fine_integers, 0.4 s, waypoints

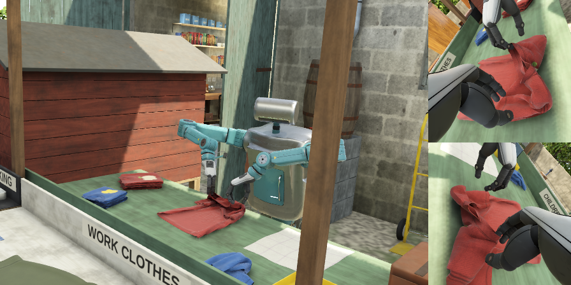R 487 -78 84, 0 0 -100, 65 76 0, 33, tips 15 23 124, 21 71 125, 4 71 126. L 487 101 84, 0 0 -100, -64 77 0, 30, tips 15 -25 124, 21 -69 126, 4 -69 125. Base. Camera 1849 1305 718, -69 -70 -20, -72 69 6
48738,-7810,8380,-10849,-29474,54,3255,1477,2315,12436,2129,7065,12543,417,7075,12552,48720,10085,8425,10725,-29519,-31,2954,1479,-2473,12416,2146,-6928,12558,371,-6927,12524,0,0,0

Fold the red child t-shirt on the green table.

64372,-11876,8642,-9551,-29969,33,3463,1473,2182,12434,2129,7166,12543,417,7175,12552,63660,16042,8660,9398,-29982,-71,3392,1473,-2185,12415,2147,-7163,12559,369,-7164,12527,-9,4,0
